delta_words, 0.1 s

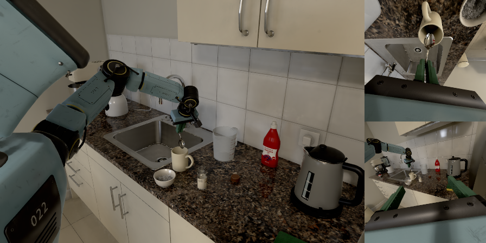R 25 357 280, 26 7 96, 97 -4 -25, 110. L -25 481 1055, -23 87 44, -90 -2 -44, 6. Camera 679, -1 39 92, 100 3 0

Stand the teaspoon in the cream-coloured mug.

R right 0 L left 13 down 4 away 26 tipnear 1 cw 4 close 6
